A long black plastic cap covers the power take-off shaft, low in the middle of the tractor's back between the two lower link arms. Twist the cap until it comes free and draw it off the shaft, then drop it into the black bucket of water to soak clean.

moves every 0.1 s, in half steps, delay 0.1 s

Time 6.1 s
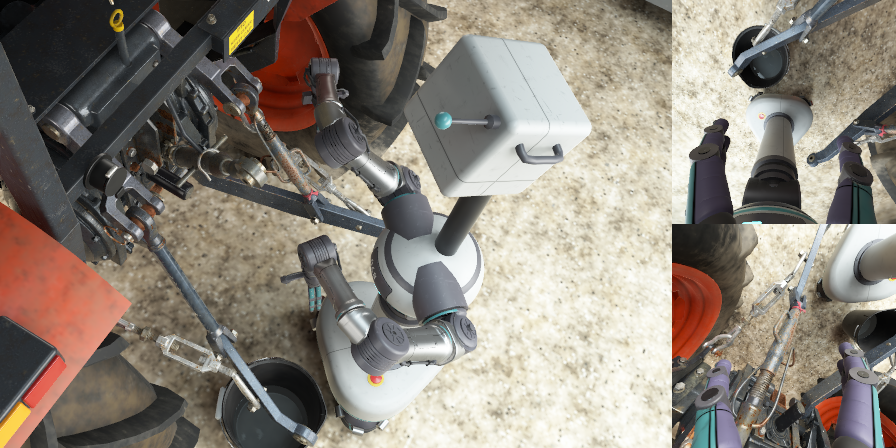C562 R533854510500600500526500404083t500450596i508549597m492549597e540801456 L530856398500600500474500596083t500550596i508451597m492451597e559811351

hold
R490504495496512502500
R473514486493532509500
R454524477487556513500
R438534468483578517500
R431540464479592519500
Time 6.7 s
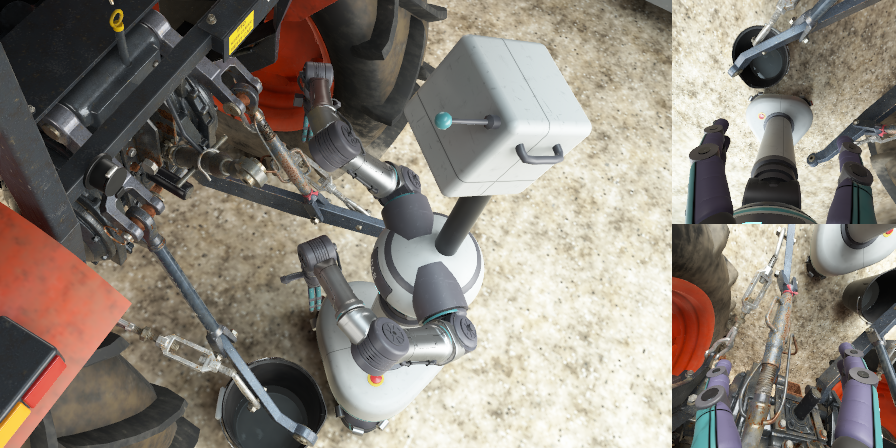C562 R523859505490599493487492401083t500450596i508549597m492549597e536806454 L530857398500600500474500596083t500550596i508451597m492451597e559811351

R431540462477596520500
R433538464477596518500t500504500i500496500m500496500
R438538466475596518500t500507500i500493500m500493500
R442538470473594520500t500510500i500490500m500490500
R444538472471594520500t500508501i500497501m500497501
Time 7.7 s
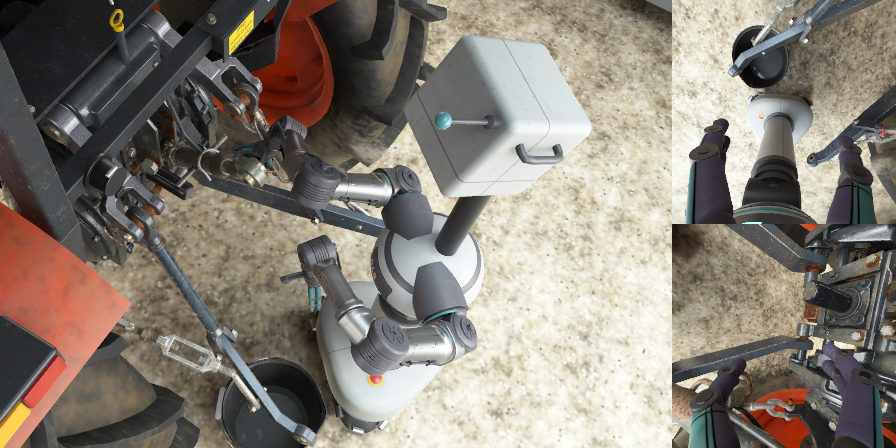C562 R490880488442581504426445539063t500463596i508537597m492537597e529820439 L530857398500600500474500596083t500550596i508451597m492451597e559811351

R454536477454582535500t500502500i500498500m500498500
R456536479453578539500t500492499i500505499m500505499
R458536479451574543500e491536483
R460536479449572548500
R462536478447568552500
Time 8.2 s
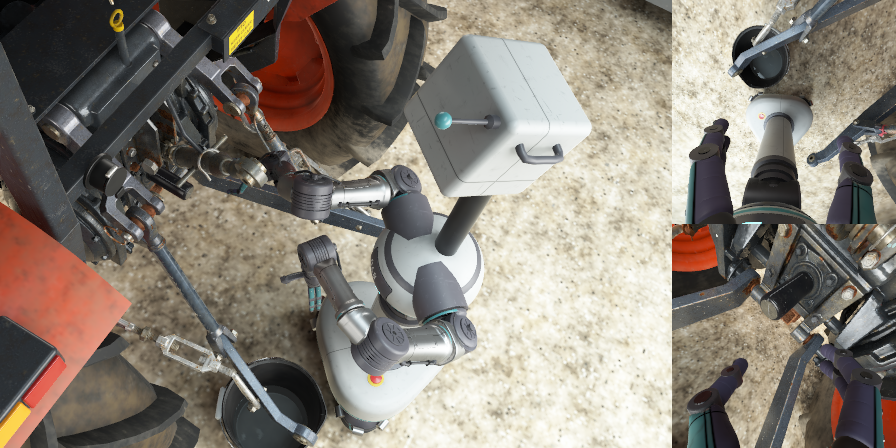C562 R478890482423560521497463593062t500463596i508536597m492536597e527827435 L530857398500600500474500596083t500550596i508451597m492451597e559811351

R465536482446562556500e488538499
R465534484444556560500e486544505
R467534486442550564500e486556505
R469536484442544568500e487564509
R471536486441538570500e487566517
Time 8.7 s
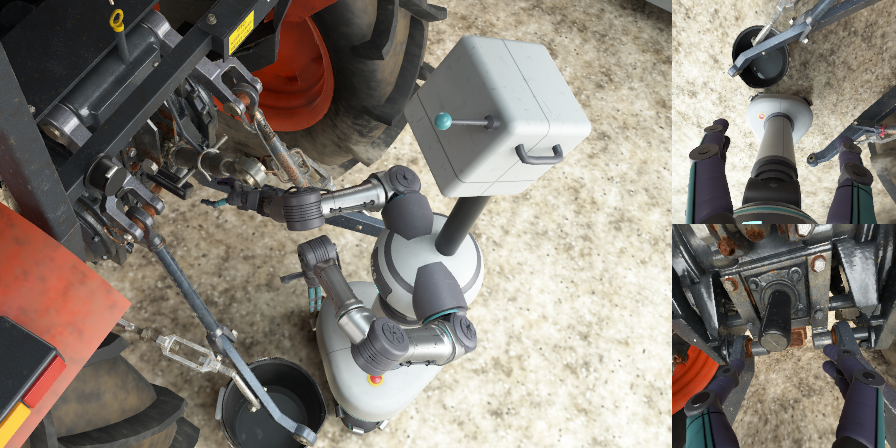C562 R468900478413529539547529584063t500462596i508537596m492537596e524841436 L530857398500600500474500596083t500550596i508451597m492451597e559811351

R471536488441532572500e490572525 Le500500500
R475532490448524568500
R481526491458516557500
R490516495472508538500
hold
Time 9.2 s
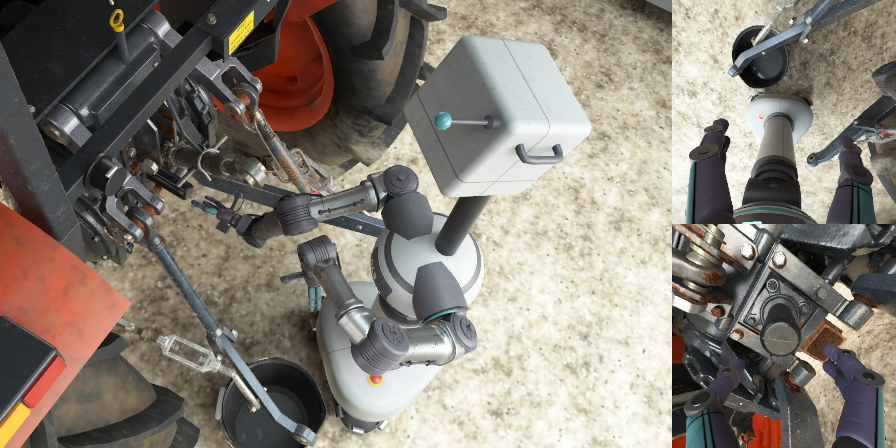C562 R463908475414500550529582550063t500462596i508537596m492537596e523858442 L530857398500600500474500596083t500550596i508451597m492451597e559811351

hold
hold
R500498500500500500500
R496498502498500502500
R487492513491500509500
R474488524481498515500
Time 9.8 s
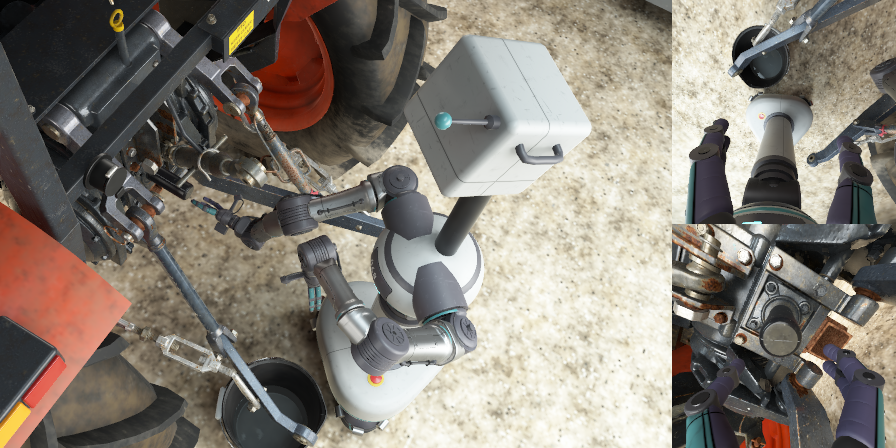C562 R461907476414498550526585547063t500462596i508537596m492537596e522859444 L530857398500600500474500596083t500550596i508451597m492451597e559811351

R454490531473498518500
R444494536473500518500t500504500i500497500m500497500
R452496529477500514500t500508501i500494501m500494501
R467498520485498509500t500503500i500498500m500498500
R483498509492498505500t500506500i500495500m500495500
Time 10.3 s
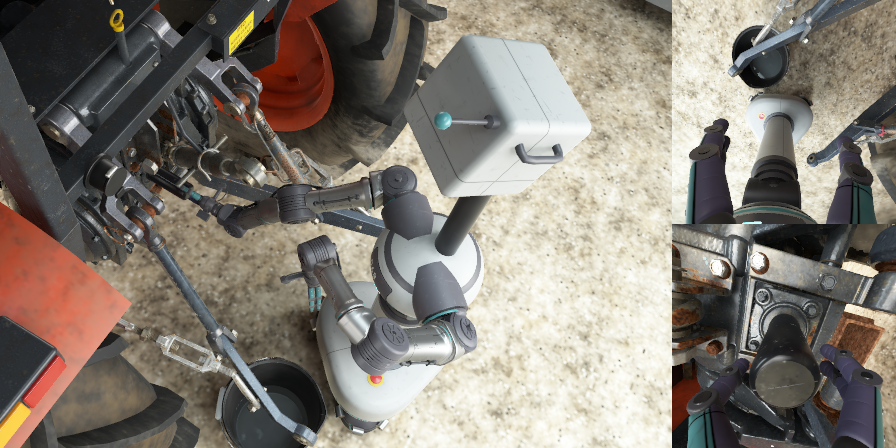C562 R450906484413497550513595528055t500467596i508533597m492533597e522865454 L530857398500600500474500596083t500550596i508451597m492451597e559811351

Rt500512499i500490500m500490500
Rt500498500i500501500m500501500
Rt500495500i500499500m500499500
Ri500497500
Rm500499500
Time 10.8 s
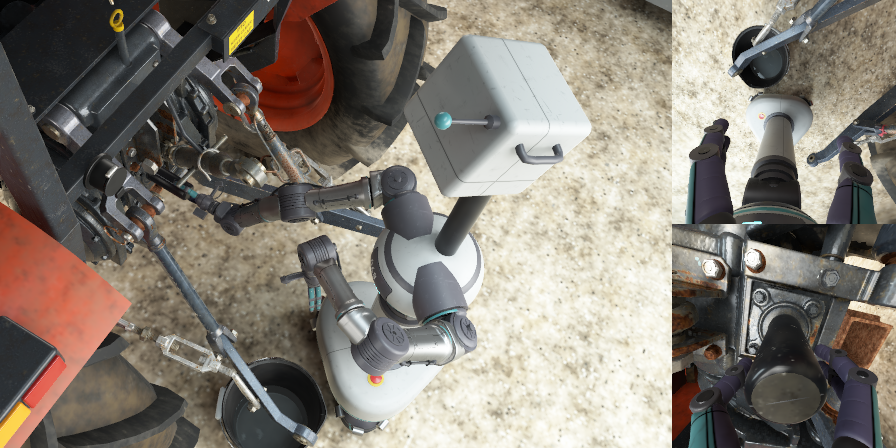C562 R449905484413497550512596527051t500467596i508529597m492529597e523866455 L530857398500600500474500596083t500550596i508451597m492451597e559811351

Ri500495500m500501500
Rt500502500i500499500m500499500
Rt500520497i500487498m500486498
Rt500535489i500475493m500474494
Rt500538481i500468488m500469489
Rt500536482
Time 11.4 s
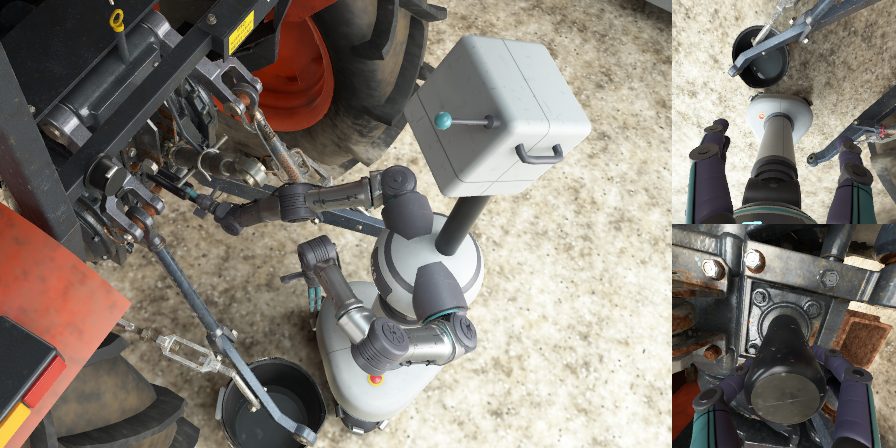C562 R449905484413497550512596526039t500475595i508525597m492525596e523866455 L530857398500600500474500596083t500550596i508451597m492451597e559811351

Rt500537479i500466485m500467486
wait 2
R502500500541502477500
R502500500581504454500
R502500500597504445500
R502500500598504443500
R502500500598504443500
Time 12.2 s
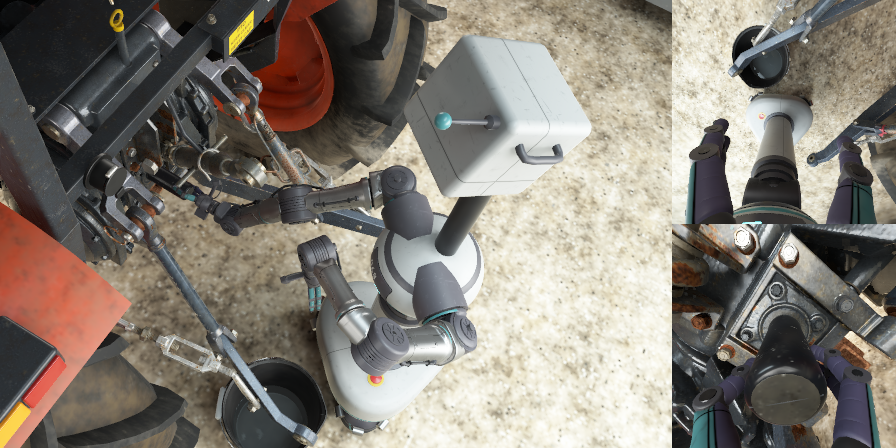C562 R449905484414497550539559571039t500475595i508525597m492525596e523866453 L530857398500600500474500596083t500550596i508451597m492451597e559811351

R502500500596502443500
R502500500596502443500
R502500500597504445500
R502500500597504445500e505510488
R502498502596504443500
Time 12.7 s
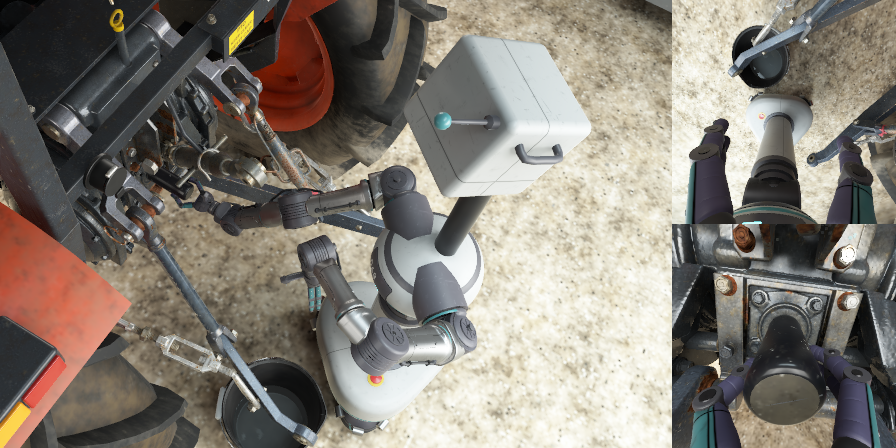C562 R449906484414497550547460578039t500474595i508524597m492525596e524868450 L529857398500600500474500596083t500550596i508451597m492451597e559811351

R502498502596502443500
R502498502597502445500
R502498502597504445500
R502498500596504443500
R502498500596504443500
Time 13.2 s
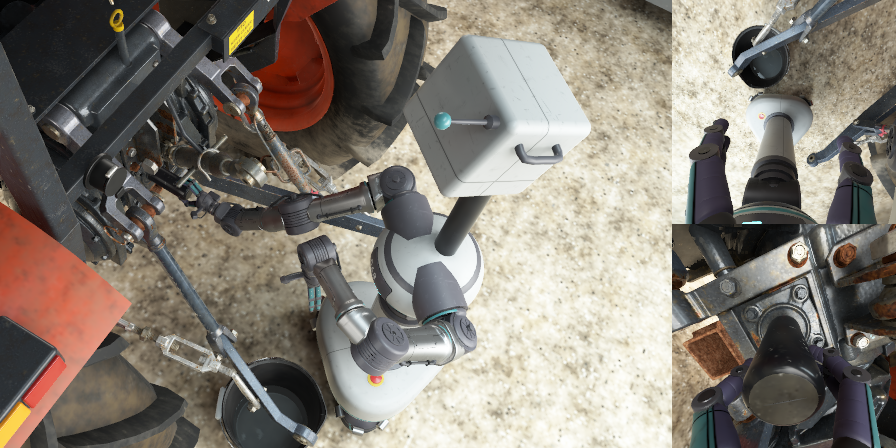C562 R449906484414497550508401508039t500474595i508524596m492524596e524869449 L529857398500600500474500596083t500550596i508451597m492451597e559811351

R502498502597504445500
R502498502597504445500
R502496502596504443500
R502496500596504443500
R502496500597504445500
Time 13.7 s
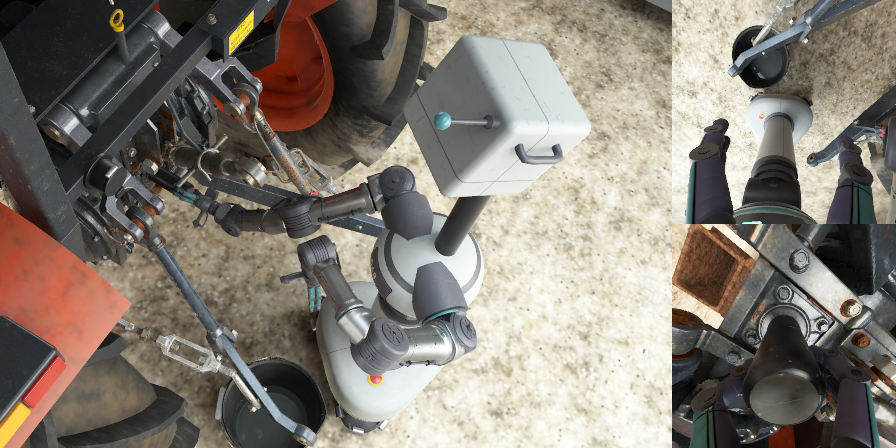C562 R449906484414497550461441429039t500474595i508524596m492524596e525870448 L529857398500600500474500596083t500550596i508451597m492451597e559811351

R502496500597504445500
R502496500596504443500e505506490
R502496500596504443500
R502496500597502445500
R502496500597502445500
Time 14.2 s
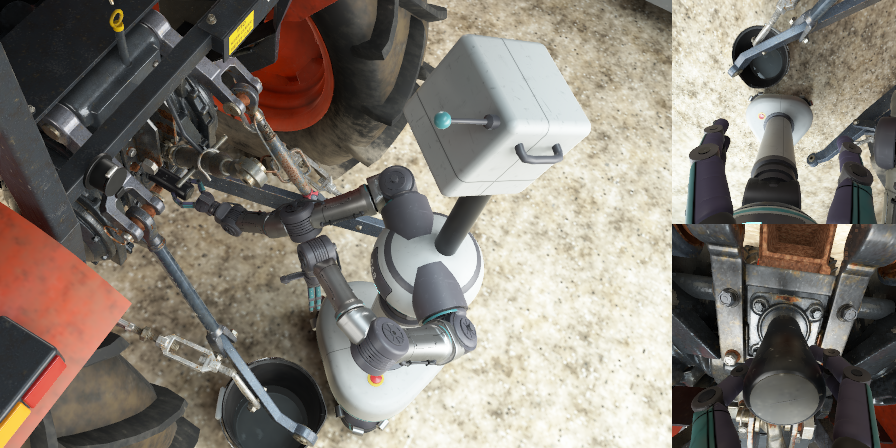C562 R449906484414497550453540421039t500474595i508524596m492524596e526871446 L529857398500600500474500596083t500550596i508451597m492451597e559811351

R502496500591504450500t500531487i500474491m500475492
R502496498556502468500t500511498i500491499m500491499
Rt500499500i500500501m500499500
R500498498i500499500m500499500
R500498500492500507500t500499500i500499500m500499500
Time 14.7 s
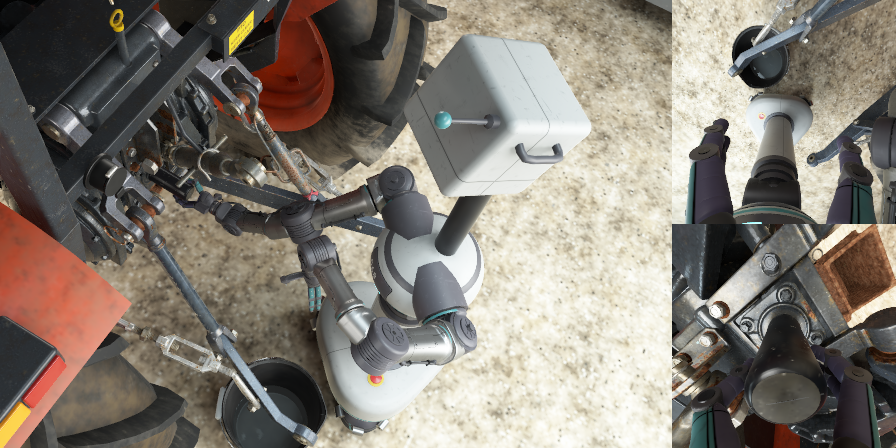C562 R449906484413497550472585455043t500472595i508526597m492527597e526871446 L530857398500600500474500596083t500550596i508451597m492451597e559811351

R500498500458500525500i500500499m500500499
R500498500423498545500t500498500i500502500m500502500
R500498500407496554500t500494500i500507499m500506500
R500500500405496554500i500508499m500507500
R500500500405496554500i500505500m500505500
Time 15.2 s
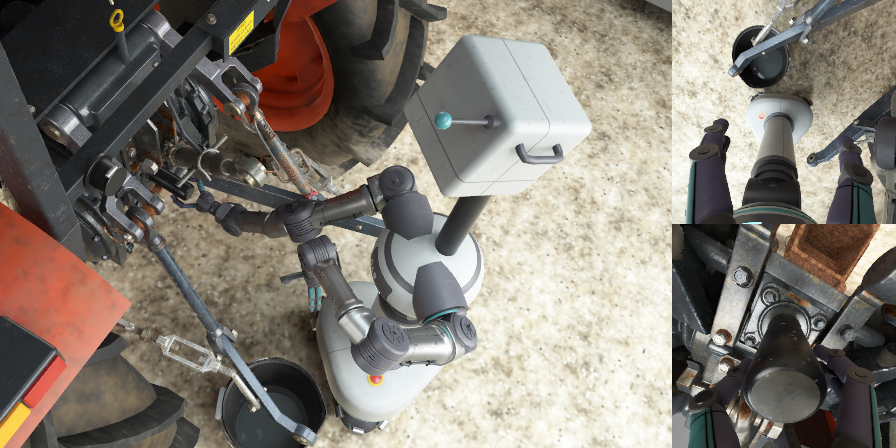C562 R449905484413497550452534419051t500468595i508531597m492531597e526871447 L530857398500600500474500596083t500550596i508451597m492451597e559811351

R502500500405496554500m500502500e500500498
R502500500403496555500
R500500500403496555500i500499500
R500498502403498555500t500500501
R500498500406498556500
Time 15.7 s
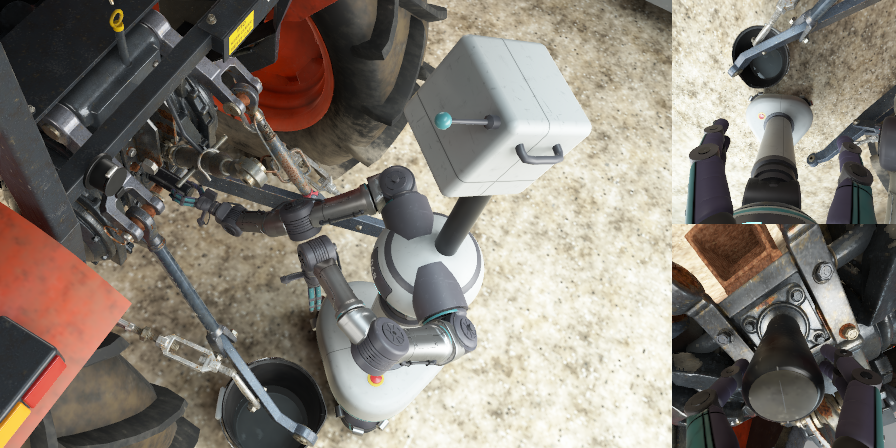C562 R449906484413497550463437432057t500466595i508534597m492534596e525869447 L530857398500600500474500596083t500550596i508451597m492451597e559811351

R500500500406496556500
R500500500405496554500
R500498500403496555500
R500498500404496557500e500498500
R502500500406496556500
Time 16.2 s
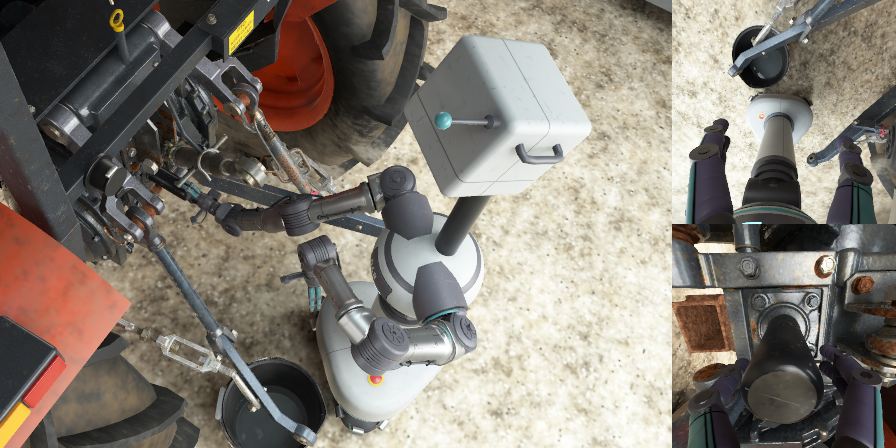C562 R449905484413497550510401512057t500466596i508534597m492534596e524868448 L530857398500600500474500596083t500550596i508451597m492451597e559811351

R502500500405496554500
R500500500403496555500
R500500500403498555500
R500498500403498555500
R500498500406496556500t500501500i500498500m500498500
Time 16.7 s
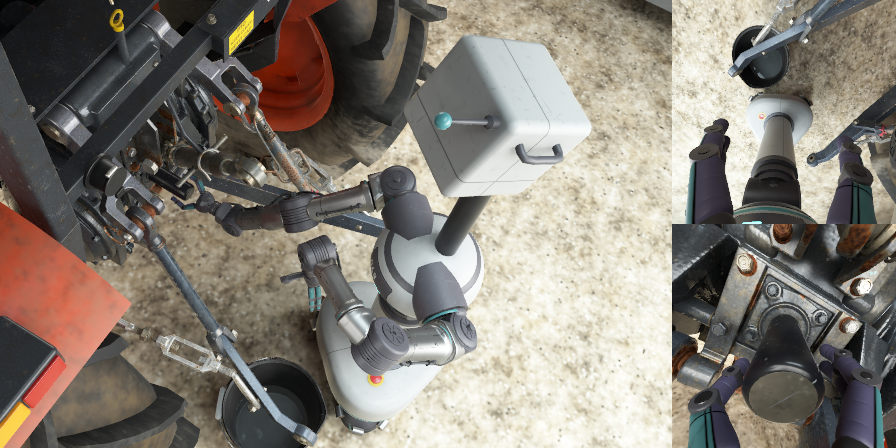C562 R449906484414497550548463580057t500466596i508534597m492534596e523867450 L530857398500600500474500596083t500550596i508451597m492451597e559811351

R500500500406496556500t500504500i500494500m500494500
R500500500411496552500t500508500i500491500m500491500
R500498500444498532500t500510500i500489500m500489500
Rt500508500i500495500m500495500
Rt500496500i500499500m500499500
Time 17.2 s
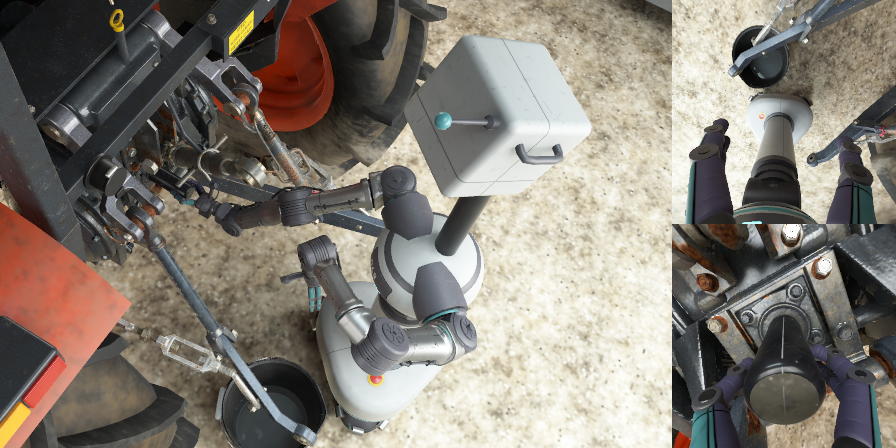C562 R449905484414497550545541580042t500473596i508526597m492526597e523866452 L530857398500600500474500596083t500550596i508451597m492451597e559811351

Rt500512498i500488498m500487498
R500500500502500500500t500528490i500476493m500475493
R500500500510500495500t500537482i500469488m500468488
R500500500540502475500
R502500498575502455500t500537479i500467486m500466486e501506486
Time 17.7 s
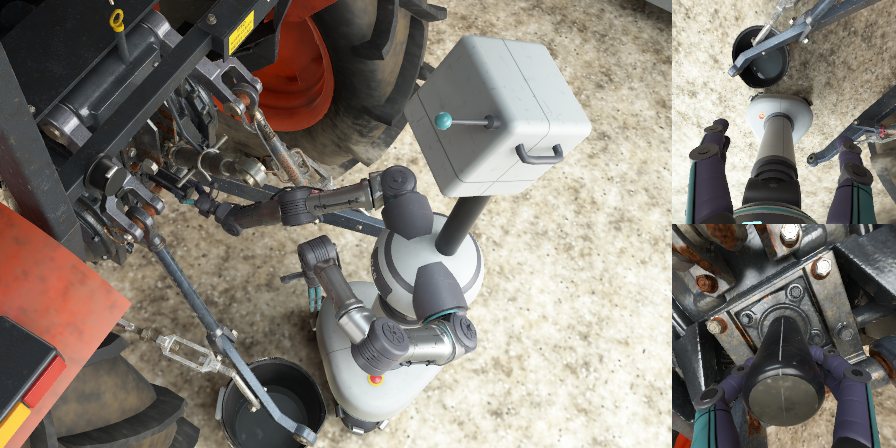C562 R449905484414497550548526584039t500474596i508524596m492525596e523866452 L530857398500600500474500596083t500550596i508451597m492451597e559811351

R502500498593504446500
R502500500597504445500m500466485
R502502500597502445500
R502502500596504443500
R502500500596504443500
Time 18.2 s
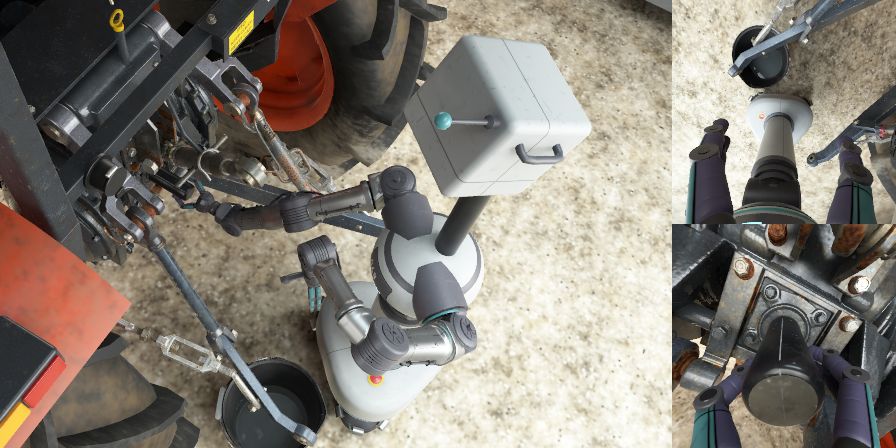C562 R449905484414497550539432562038t500474596i508523596m492524596e524868449 L530857398500600500474500596083t500550596i508451597m492451597e559811351

R502500502596504443500
R502500502597504445500
R504500502596504443500
R504500502596504443500
R502500502597504445500
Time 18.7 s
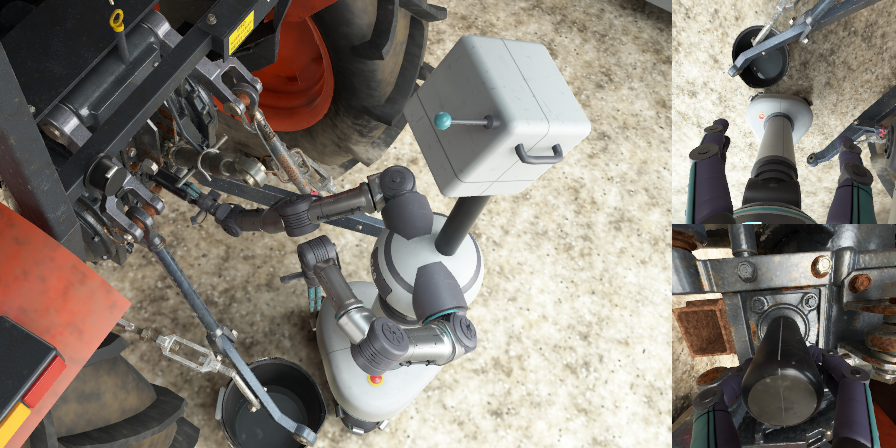C562 R449906483413497550492403479038t500474596i508523596m492524596e525869448 L529857398500600500474500596083t500550596i508451597m492451597e559811351

R504498502597504445500e505508490
R504498502596504443500
R504498502596504443500
R504496502597504445500
R504496502597504445500
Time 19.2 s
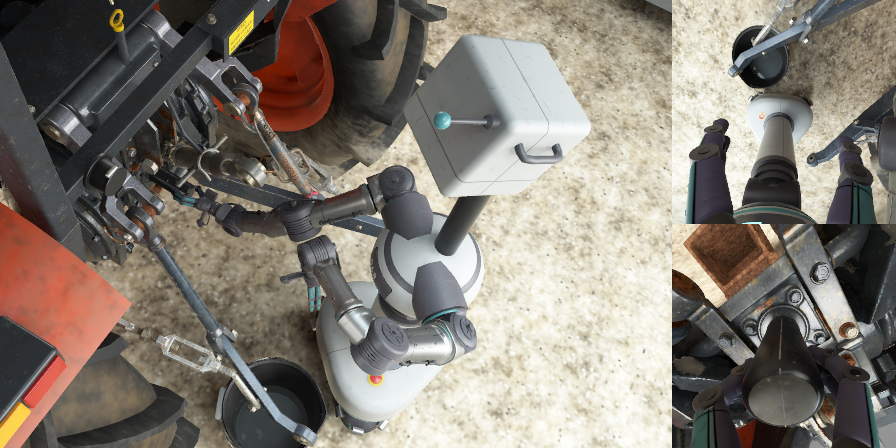C562 R449906484413497550453470417038t500474596i508523596m492524596e526870446 L529857398500600500474500596083t500550596i508451597m492451597e559811351

R506496500597504445500
R506494500597504445500
R506494498597504445500
R508494497597504445500
R508496497591504450500
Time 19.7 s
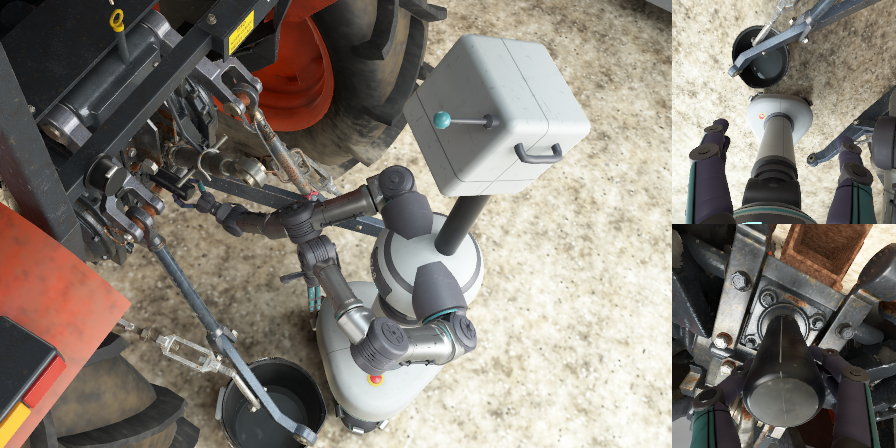C562 R451905483413497550461567436038t500474595i508523597m492524597e526870444 L530857398500600500474500596083t500550596i508451597m492451597e559811351

R502500498556502468500
R500500500519500489500
hold
R500498500
R502498498
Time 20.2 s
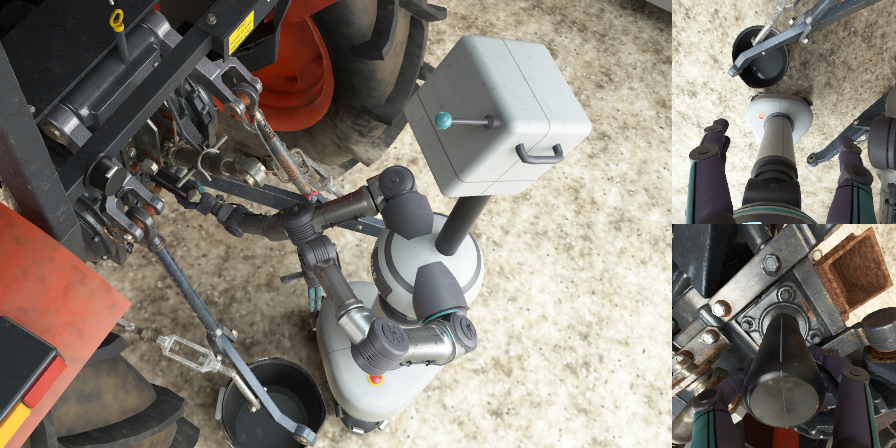C562 R451906483413497550472585456038t500474595i508523597m492524597e526871444 L530857398500600500474500596083t500550596i508451597m492451597e559811351

R513500491e507502478
R527500484
R539500477
R546500475
R552500470e515482451
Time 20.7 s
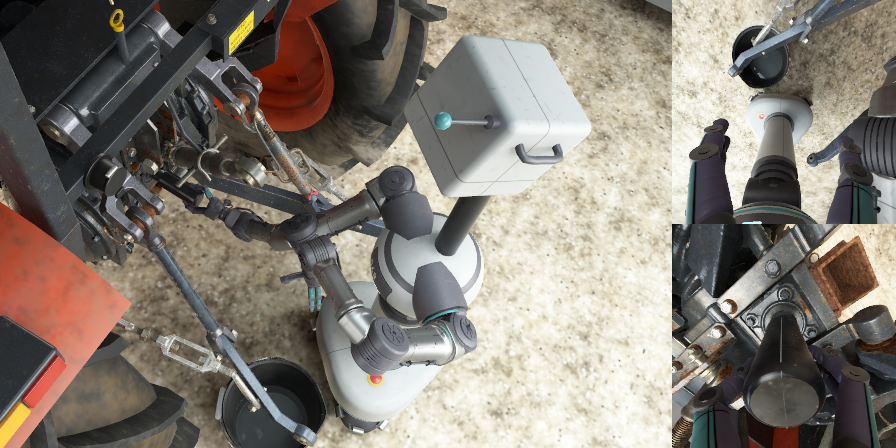C562 R459906479413497550472585455038t500474595i508523597m492524597e529870434 L530857398500600500474500596083t500550596i508451597m492451597e559811351

R554500470e511474459
R554500468e508472467
R550504471e506474476
R540518475500490500500e501492492
R533536480500480500500e501516508
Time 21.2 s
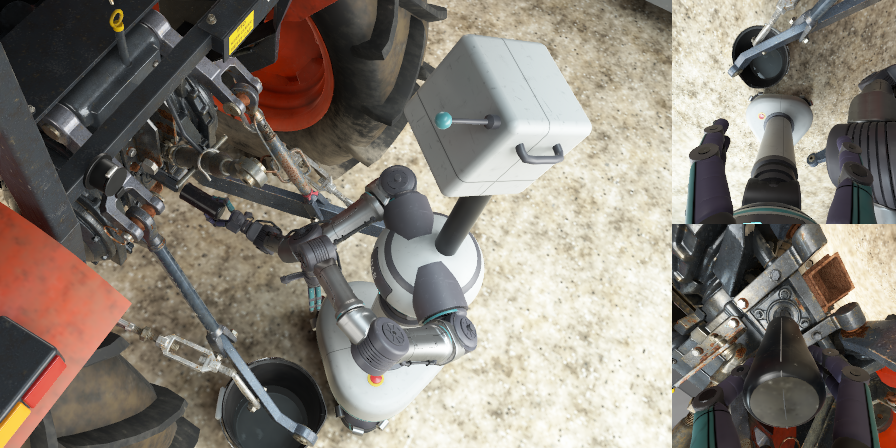C562 R472908471412497547473585454038t500474595i508523597m492524597e531864426 L530857398500600500474500596083t500550596i508451597m492451597e559811351

R533560478496474494500e499528518
R538578471491472489500e496532528
R542582461489472481500e496526526
R545578451488474477500e497518522
R548572443488478475500e497512516
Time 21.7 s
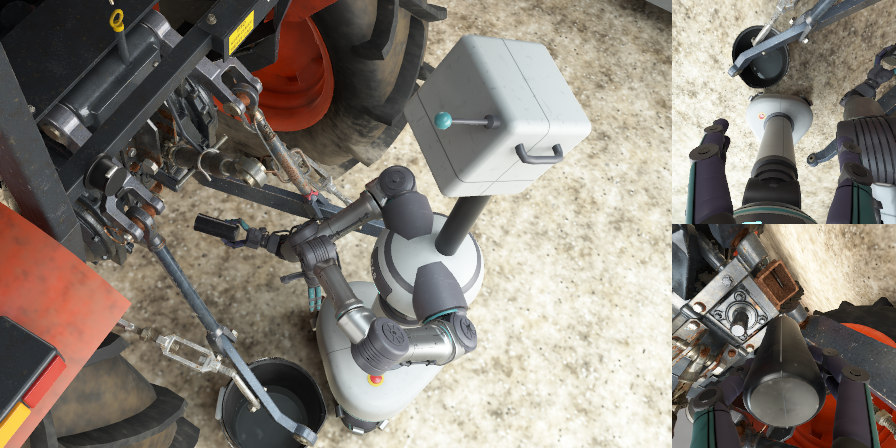C562 R483928461404512524497583444038t500474595i508523597m492524597e531871432 L530857398500600500474500596083t500550596i508451597m492451597e559811351

R548566437488480473500e497506514
R549558431488482471500e497502508
R551550428488482471500e502502498
R551546424488482469500e504500494
R551542420488484469500e502500496
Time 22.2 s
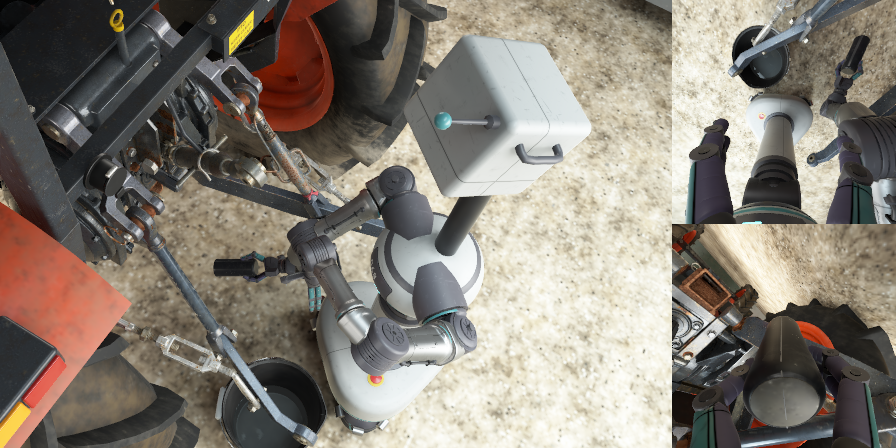C562 R497944441408540504529572437038t500474595i508523597m492524597e531872433 L530856398500600500474500596083t500550596i508451597m492451597e559811351

R549538419488484469500e502500494
R549536417488484469500e505500490
R548532415488484469500e505502492
R548530415488486469500e507502489
R546528415488486469500
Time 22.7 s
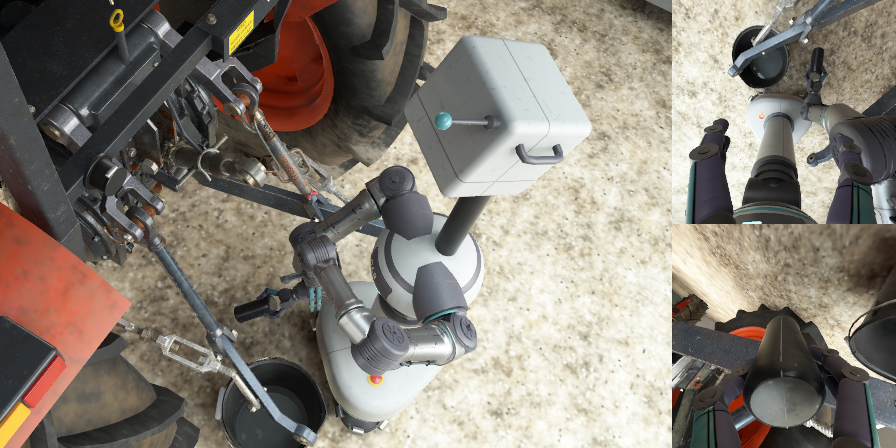C562 R510954418425564486556552436038t500474595i508523597m492524597e532872431 L530857398500600500474500596083t500550596i508451597m492451597e559811351

R544528413488486469500e513506485
R544526411488486467500e512512493
R542524409488486467500e515512489
R540522409488484469500
R536522411488484469500
